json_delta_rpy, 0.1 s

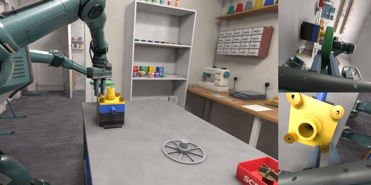R 424 58 129, 0 0 -100, -93 -38 0, 23. L 503 303 141, -15 -99 1, 1 0 100, 16. Base. Camera 203 -714 323, 48 85 -22, 88 -48 6

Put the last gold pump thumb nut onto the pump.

{"right": {"grip": 0.00}, "left": {"grip": 0.12}}
